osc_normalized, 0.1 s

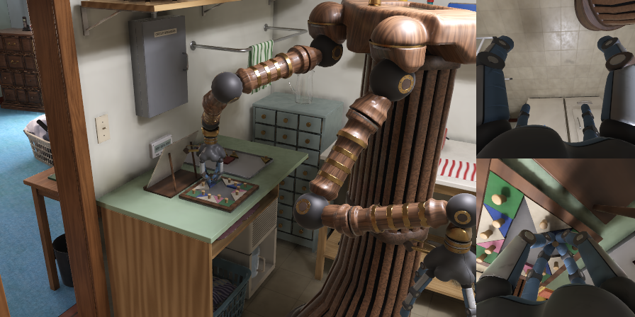R 502 -447 40, 0 0 -100, -79 -61 0, 9, tips 0 -15 178, 14 0 179, 0 14 179, -14 0 179. L 80 623 136, 0 0 -100, 0 -100 0, 195, tips 0 110 179, 110 0 179, 0 -110 179, -110 0 179. Base. Camera 823 1430 959, -21 -89 -39, -97 23 1

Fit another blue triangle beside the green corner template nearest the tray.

[0.003, -0.010, -0.009, 0.000, 0.000, 0.000, 1.00, 0.000, 0.000, 0.000, 0.000, 0.000, 0.000, 0.000, 0.000, 0.000, 0.000, 0.000, 0.000, 0.000, 0.000, 0.000, 0.000, 0.000, 0.000, -1.00, 0.000, 0.000, 0.000, 0.000, 0.000, 0.000, 0.000, 0.000, 0.000, 0.000, 0.000, 0.000, 0.000, 0.000, 0.000]
